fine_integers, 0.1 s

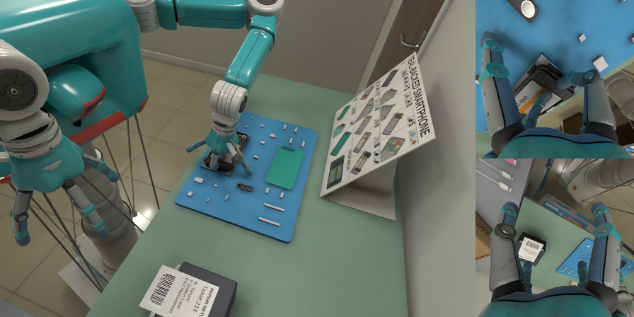R 356 -150 223, 0 0 -100, 0 100 0, 126, tips 0 -73 123, 72 0 123, 0 72 123, -72 0 123. L 356 210 29, -10 -3 -99, 28 -96 0, 16, tips 0 14 111, 90 0 114, 0 -15 111, -90 0 113. Camera 692 -221 592, -38 60 -70, 81 59 6
35590,-14984,22328,-29,-31400,3,12610,0,-7255,12322,7236,0,12328,0,7237,12328,-7237,0,12328,35587,20969,2857,30915,4338,-1547,1586,0,1432,11109,8987,0,11372,0,-1494,11101,-9018,0,11350

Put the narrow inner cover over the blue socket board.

35602,-14984,22323,-28,-31399,4,12610,0,-7253,12323,7235,0,12329,0,7235,12329,-7235,0,12329,35591,20959,2861,30914,4339,-1550,2087,0,1732,11110,9049,0,11297,0,-1745,11097,-9009,0,11358
